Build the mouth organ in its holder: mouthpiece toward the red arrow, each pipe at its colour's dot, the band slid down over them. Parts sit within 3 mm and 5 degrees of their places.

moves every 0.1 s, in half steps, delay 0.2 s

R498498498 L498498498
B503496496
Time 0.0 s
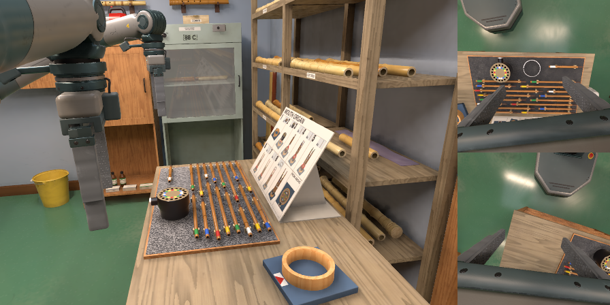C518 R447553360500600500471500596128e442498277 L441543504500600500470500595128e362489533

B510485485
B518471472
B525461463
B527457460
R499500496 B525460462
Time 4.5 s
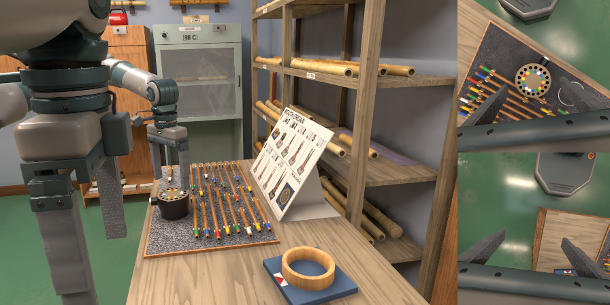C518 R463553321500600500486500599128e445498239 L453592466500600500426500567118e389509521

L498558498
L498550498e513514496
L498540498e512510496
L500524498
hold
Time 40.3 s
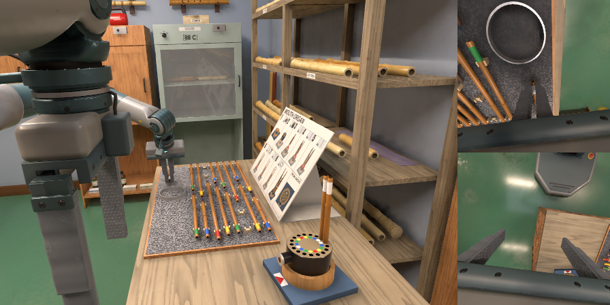C518 R463553321500600500486500599128e445498239 L438613527495593536401500486009e365526530

L563424402470504501500
L570426393465506500500e564468485
L571428391464506500500e566468483
L571428389461506498500e566470481
L571428389461504498500e573474476
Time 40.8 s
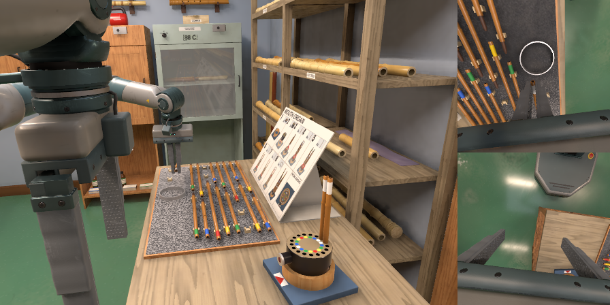C518 R463553321500600500486500599128e445498239 L450598510496598518401498489009e372521528

L571428389461504498500e573474474
L573430387463504498500
L573430387463506498500
L573432387461506498500
L573432387461506498500
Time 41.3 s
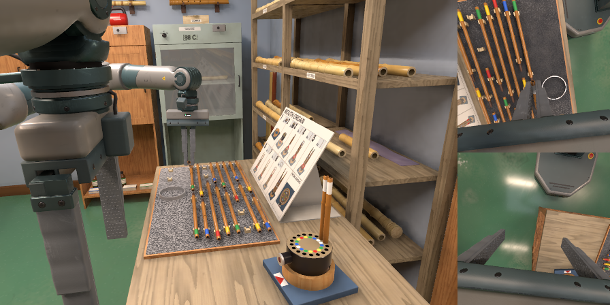C518 R463553321500600500486500599128e445498239 L465583486496599490400496494009e386515523

L572434385461504498500
L572436385461504498500e576494457
L574438384461504498500e577496453
L576440382459504499500e579502449
L576446382459506499500e580514444
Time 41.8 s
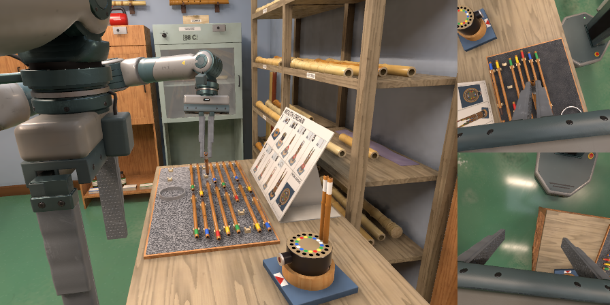C518 R463553321500600500486500599128e445498239 L481569462495593463400495499009e402513515

L576450380459506499500e579520440
L577454380459506497500e584524433
L577460380457504499500e583530427
L579466379457504499500e584536419
L579470378457504497500
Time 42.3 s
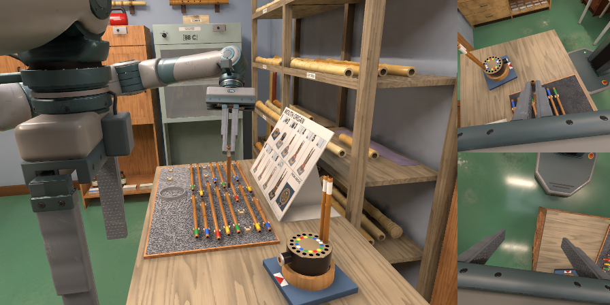C518 R463553321500600500486500599128e445498239 L498558436493578437400495505009e419515503

L581476377457504497500
L579480379457504497500
L579484379457504499500
L576488384459504499500
L566496398467502499500
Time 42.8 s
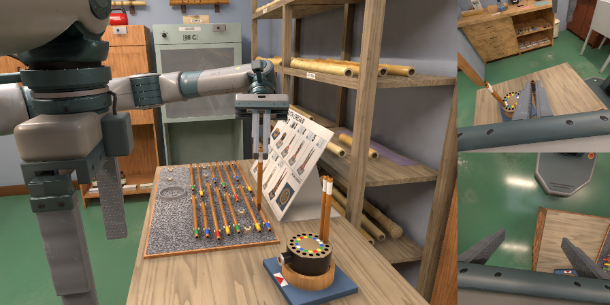C518 R463553321500600500486500599128e444498239 L515552410490554416401498510009e436523484

L551502419480500499500
L532512446
L515516469496500499500
L506516487
L499508496
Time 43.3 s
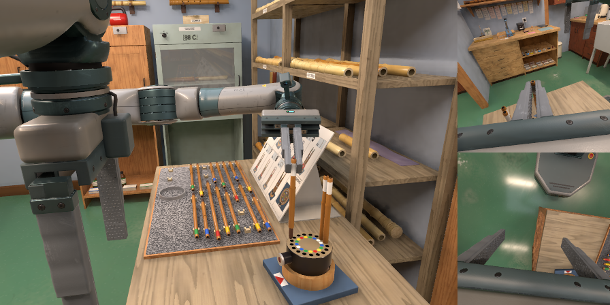C518 R463553321500600500486500599128e444498239 L528553391489538408401500512009e449530458

hold
hold
hold
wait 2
L490498502
L488498504
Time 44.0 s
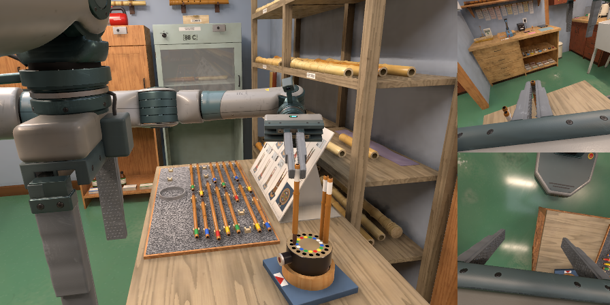C518 R463553321500600500486500599128e444498239 L529555390489537408401500512009e451530453

hold
hold
hold
hold
L496502499
L498508500
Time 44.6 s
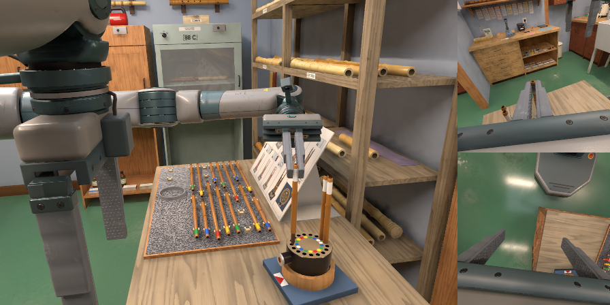C518 R463553321500600500486500599128e444498239 L528555391489537408401500512009e450531455

L498512500
L496512501
L494512499
L494512501
L494518501
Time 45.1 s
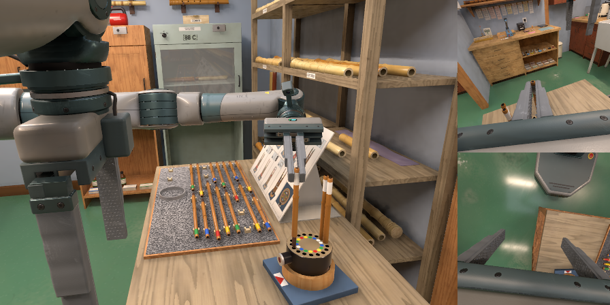C518 R463553321500600500486500599128e444498239 L529557391489537408401500512009e451532453

L494526501
L494532501
L494532501
L494522501
hold
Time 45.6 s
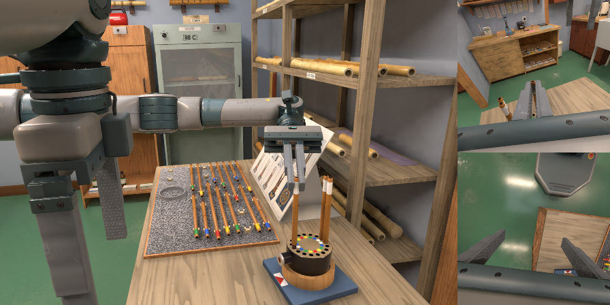C518 R463553321500600500486500599128e444498239 L529562391489537408401500512009e451534452

L494500499
hold
hold
L494500499502500500510
L494500499502500500508
hold
